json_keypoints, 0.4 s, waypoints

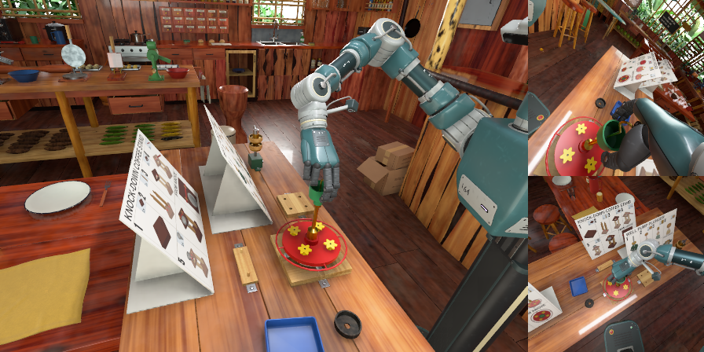R 472 23 232, 0 1 -100, -25 97 1, 60, tips 15 9 124, 24 84 125, 6 85 126, -10 40 66, -22 39 59. Base. Camera 587 576 593, 3 -85 -52, -100 -6 4
{"arm": {"points": [472.2, 22.3, 351.6, 482.1, -15.6, 231.3, 461.9, 62.1, 232.0], "thumb": [15.2, 9.1, 124.3], "index": [24.0, 84.3, 125.3], "middle": [5.9, 84.5, 125.5], "ring": [-9.8, 40.2, 65.6], "little": [-21.5, 39.2, 59.4]}, "base": [0.0, 0.0, 0.000]}

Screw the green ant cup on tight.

{"arm": {"points": [472.5, 23.2, 351.5, 495.1, -8.7, 231.2, 448.8, 57.2, 231.9], "thumb": [15.0, 8.5, 124.3], "index": [24.0, 84.5, 125.3], "middle": [5.9, 84.7, 125.5], "ring": [-9.8, 40.2, 65.8], "little": [-21.1, 39.2, 59.0]}}
